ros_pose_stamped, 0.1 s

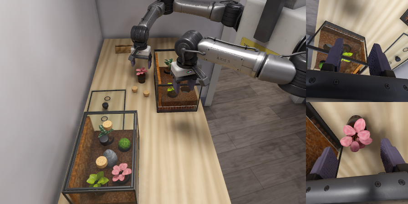R 531 -362 113, 0 0 -100, 71 -71 0, 80. L 566 29 246, 0 0 -100, 97 -25 0, 48. Base. Camera 976 468 739, -38 -61 -70, -85 53 0
right_pose: {position: {x: 0.5312, y: -0.3619, z: 0.1130}, orientation: {x: -0.924, y: -0.382, z: 0.000, w: 0.000}}
right_gripper: {position: 0.0800}
left_pose: {position: {x: 0.5659, y: 0.0291, z: 0.2462}, orientation: {x: -0.790, y: -0.614, z: 0.002, w: 0.001}}
left_gripper: {position: 0.0478}
base: {forward: 0.0000, left: 0.0000, turn_left: 0.000}

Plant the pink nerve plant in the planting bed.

right_pose: {position: {x: 0.5370, y: -0.3554, z: 0.0951}, orientation: {x: -0.924, y: -0.382, z: 0.000, w: 0.000}}
right_gripper: {position: 0.0770}
left_pose: {position: {x: 0.5662, y: 0.0296, z: 0.2464}, orientation: {x: -0.790, y: -0.614, z: 0.002, w: 0.001}}
base: {forward: 0.0000, left: 0.0001, turn_left: 0.000}
